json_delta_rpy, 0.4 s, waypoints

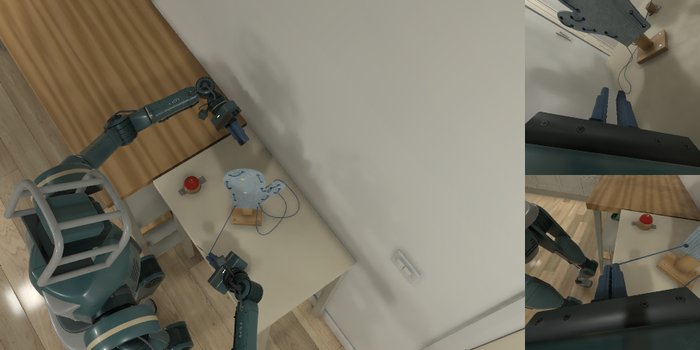R 340 -65 104, -19 80 -57, 88 40 25, 2. L 593 236 138, 20 -94 -29, -36 21 -91, 15. Base. Camera 205 -553 1754, 22 36 -91, 89 -45 3

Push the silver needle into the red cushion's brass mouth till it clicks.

{"right": {"position": {"x": -46.6, "y": 91.3, "z": 19.8}, "rotation": {"roll": -8.3, "pitch": -17.8, "yaw": 18.4}, "grip": 0.00}, "left": {"position": {"x": -0.1, "y": 0.1, "z": 0.0}}, "base": {"forward": 0.0, "left": 0.1, "turn_left": 0.0}}
